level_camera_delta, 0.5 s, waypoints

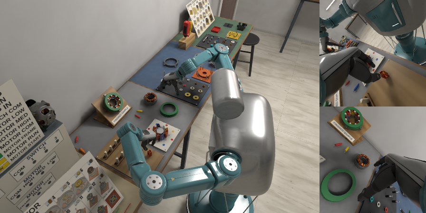R 59 938 1071, 0 100 0, -87 0 50, 72, tips 16 -12 123, 15 106 124, 6 43 74. L -52 980 677, 0 100 1, -76 1 -65, 13, tips 15 -27 124, 15 -67 126, 6 -44 74. Base. Camera 1062, 0 71 70, 100 0 0

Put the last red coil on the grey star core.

R500500500t500501500i500501500m500500500 L500519498499498500501t500500500i500500500m500500500 B500500500
